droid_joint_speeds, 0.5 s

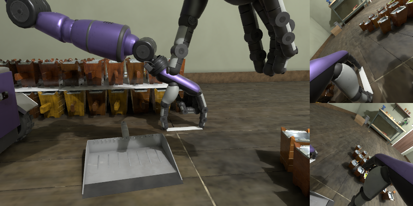R joints 58 15 -50 88 9 -76 49, 900 -104 294, 0 0 -100, 100 0 0, 168, tips 26 -18 216, 37 182 218, 7 183 219, -22 184 213, -49 181 180. L joints 43 3 -16 57 -3 -40 19, 916 264 25, 0 0 -100, -100 -1 0, 86, tips 26 -4 217, 26 -158 219, 11 -76 130, -18 -70 116, -37 -68 105. Torso joints 92. Camera 713 -553 333, 10 96 -25, 99 -10 -1

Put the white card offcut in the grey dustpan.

[0.00, 0.00, 0.00, 0.00, 0.00, 0.00, 0.00, 0.00, 0.000, 0.000, 0.000, 0.000, 0.000, 0.000, 0.000, 0.000, 0.000, 0.000, 0.000, 0.000, 0.000, 0.000, 0.000, 0.00, 0.00, 0.00, 0.00, 0.00, 0.00, 0.00, 0.60, -0.002, -0.006, -0.001, -0.002, 0.007, -0.001, 0.000, 0.000, 0.000, 0.000, 0.000, 0.000, 0.000, 0.000, 0.000, 0.000]
